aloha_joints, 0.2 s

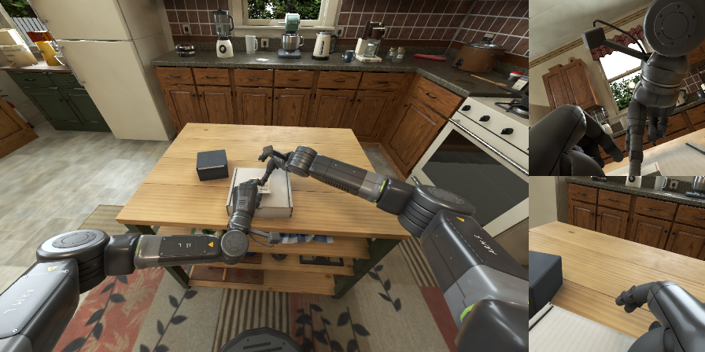R joints 72 34 -77 85 42 -41 76, 647 -78 77, 18 49 -85, 98 -9 15, 96, tips 19 -20 120, 24 106 124, 7 106 126, -10 40 66, -22 39 60. L joints 66 21 -101 102 -40 -72 119, 540 -54 90, 76 -39 -52, -57 -1 -82, 14, tips 14 -25 125, 15 -63 125, 7 -44 72, -10 -40 66, -22 -40 59. Torso joints 253. Base. Camera 115 -12 552, 72 -10 -69, -13 -99 1
[1.159, 0.373, -1.768, 1.787, -0.705, -1.251, 2.085, 0.14, 0.014, -0.025, 0.125, 0.015, -0.063, 0.125, 0.007, -0.044, 0.072, -0.010, -0.040, 0.066, -0.022, -0.040, 0.059, 1.259, 0.597, -1.338, 1.481, 0.732, -0.722, 1.331, 1.00, 0.019, -0.020, 0.120, 0.024, 0.106, 0.124, 0.007, 0.106, 0.126, -0.010, 0.040, 0.066, -0.022, 0.039, 0.060, 0.253, 0.000, 0.000, 0.000]

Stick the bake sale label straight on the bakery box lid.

[1.155, 0.390, -1.786, 1.859, -0.708, -1.302, 2.063, 0.00, 0.017, -0.031, 0.124, 0.015, -0.063, 0.125, 0.006, -0.044, 0.074, -0.010, -0.040, 0.066, -0.021, -0.039, 0.058, 1.236, 0.596, -1.337, 1.479, 0.674, -0.705, 1.352, 0.99, 0.012, -0.006, 0.124, 0.024, 0.105, 0.124, 0.007, 0.106, 0.126, -0.010, 0.040, 0.066, -0.021, 0.039, 0.060, 0.254, 0.000, 0.000, 0.000]
